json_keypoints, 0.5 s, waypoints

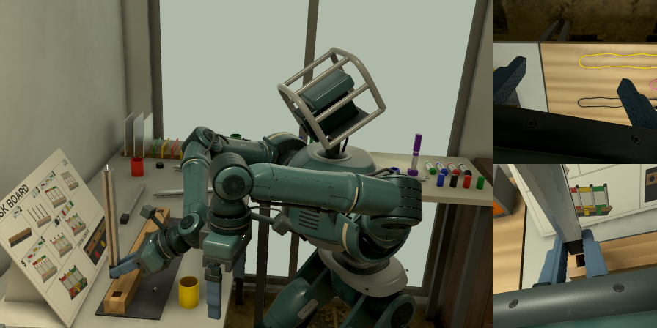R 604 13 110, 72 -44 -53, -52 -85 0, 19. L 497 355 245, 0 0 -100, 70 71 0, 110. Base. Camera 811 1004 763, -43 -82 -37, -89 45 3
{"right": {"points": [517.6, 66.3, 173.1, 614.8, 29.9, 109.7, 594.1, -3.7, 109.6]}, "left": {"points": [496.4, 355.0, 364.7, 542.5, 400.7, 244.7, 450.9, 308.5, 244.8]}, "base": [0.0, 0.0, 0.000]}

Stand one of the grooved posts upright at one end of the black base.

{"right": {"points": [517.1, 66.7, 162.0, 609.3, 22.0, 98.7, 598.8, 4.9, 98.6]}, "left": {"points": [496.2, 355.0, 364.8, 542.3, 400.7, 244.7, 450.7, 308.5, 244.9]}}
